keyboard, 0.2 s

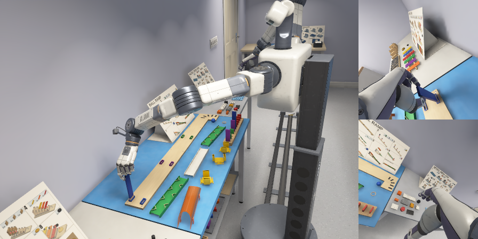R 441 509 1810, 0 100 0, -81 0 58, 96, tips 15 -12 123, 21 106 124, 4 106 125, -13 107 122, -28 104 102. L -301 691 950, 0 100 -1, 39 1 92, 15, tips 15 -27 124, 16 -70 125, 6 -45 63, -10 -43 56, -22 -42 51. Base. Camera 842, -4 42 91, 100 9 0

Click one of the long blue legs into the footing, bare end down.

L> r12 z10 thumb 0 6 0 index 0 -4 0 middle 0 1 7 ring 0 3 3 little 1 2 5
